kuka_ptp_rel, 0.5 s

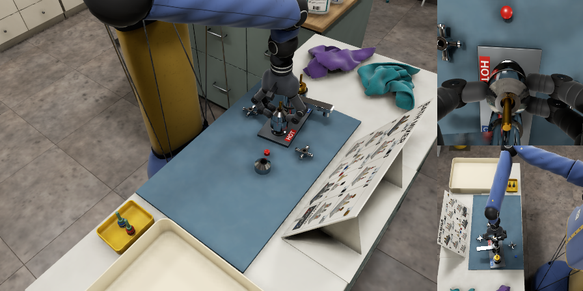R joints 91 23 -115 110 -66 -8 -21, 639 -36 87, 0 0 -100, -96 -29 0, 41, tips 0 -36 159, 15 27 158, -15 28 159. Torso joints 883. Camera 1189 -670 885, -54 39 -74, 64 76 -7

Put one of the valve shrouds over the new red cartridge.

PTP_REL {A1 0.12, A2 0.05, A3 0.09, A4 0.16, A5 -0.11, A6 0.07, A7 0.10}
GRIP(44.3)
SET_thumb({thumb_x 0.0, thumb_y -4.8, thumb_z 2.6})
SET_index({index_x 0.0, index_y 3.2, index_z 0.3})
SET_middle({middle_x 0.0, middle_y 4.8, middle_z 1.2})
